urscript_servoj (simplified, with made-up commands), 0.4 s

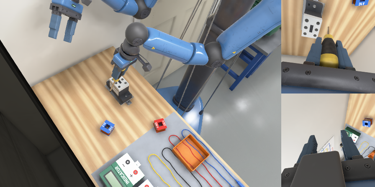R joints 20 20 116 34 -97 77, 609 -274 379, 66 35 -66, -70 -2 -71, 56. L joints -40 21 94 1 -100 -48, 483 -123 213, 19 -18 -97, 98 6 18, 30. Torso joints 840. Base. Camera 835 269 911, -43 -32 -85, -71 70 9
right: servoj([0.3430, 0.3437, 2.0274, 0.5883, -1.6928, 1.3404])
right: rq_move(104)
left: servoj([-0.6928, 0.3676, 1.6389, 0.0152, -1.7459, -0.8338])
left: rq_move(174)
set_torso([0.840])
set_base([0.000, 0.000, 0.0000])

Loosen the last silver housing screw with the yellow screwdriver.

right: servoj([0.3432, 0.3431, 2.0286, 0.5884, -1.6932, 1.3405])
left: servoj([-0.6638, 0.3806, 1.5970, 0.0155, -1.7945, -1.6794])
left: rq_move(254)
set_base([0.000, 0.000, -0.0003])
